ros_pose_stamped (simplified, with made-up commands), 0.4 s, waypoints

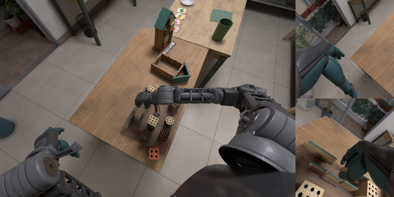R 406 -208 122, 0 1 -100, 94 33 1, 20, tips 15 29 124, 24 64 125, 6 64 126, -10 40 66. L 439 130 318, 0 0 -100, -100 0 0, 96, tips 15 12 123, 21 -106 124, 4 -106 125, -13 -107 122. Base. Camera 202 -43 794, 29 -30 -91, -71 -70 0
right_pose: {position: {x: 0.4056, y: -0.2082, z: 0.1223}, orientation: {x: -0.578, y: -0.816, z: -0.006, w: 0.004}}
right_gripper: {position: 0.0199}
right_thumb: {thumb_x: 0.0150, thumb_y: 0.0292, thumb_z: 0.1244}
right_index: {index_x: 0.0237, index_y: 0.0641, index_z: 0.1251}
right_middle: {middle_x: 0.0060, middle_y: 0.0642, middle_z: 0.1255}
right_ring: {ring_x: -0.0101, ring_y: 0.0404, ring_z: 0.0661}
left_pose: {position: {x: 0.4387, y: 0.1302, z: 0.3178}, orientation: {x: 0.707, y: -0.707, z: 0.000, w: 0.000}}
left_gripper: {position: 0.0960}
left_thumb: {thumb_x: 0.0151, thumb_y: 0.0120, thumb_z: 0.1231}
left_index: {index_x: 0.0211, index_y: -0.1057, index_z: 0.1242}
left_middle: {middle_x: 0.0040, middle_y: -0.1062, middle_z: 0.1253}
left_ring: {ring_x: -0.0125, ring_y: -0.1069, ring_z: 0.1215}
base: {forward: 0.0000, left: 0.0000, turn_left: 0.000}

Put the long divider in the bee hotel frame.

right_pose: {position: {x: 0.4000, y: -0.2120, z: 0.0609}, orientation: {x: -0.582, y: -0.813, z: -0.007, w: 0.003}}
right_gripper: {position: 0.0201}
right_thumb: {thumb_x: 0.0150, thumb_y: 0.0308, thumb_z: 0.1244}
right_index: {index_x: 0.0236, index_y: 0.0635, index_z: 0.1256}
right_middle: {middle_x: 0.0060, middle_y: 0.0627, middle_z: 0.1256}
right_ring: {ring_x: -0.0101, ring_y: 0.0403, ring_z: 0.0663}
left_pose: {position: {x: 0.4389, y: 0.1301, z: 0.3179}, orientation: {x: 0.707, y: -0.707, z: 0.000, w: 0.000}}
